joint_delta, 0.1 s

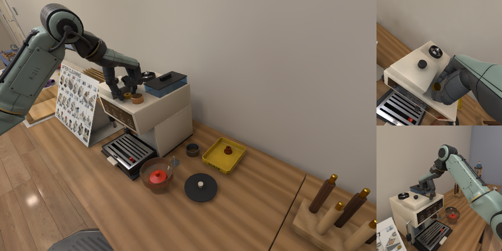R joints 28 -2 131 12 -94 -15, 480 -148 1022, 0 0 -100, 99 -15 0, 16, tips 19 30 149, 20 79 150, 8 52 89, -14 48 80. Torso joints 757. Camera 82 -630 1309, 68 42 -60, 49 -87 -6

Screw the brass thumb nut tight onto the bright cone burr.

R500500500500501500494t500504500i501494500m500500500r500500499
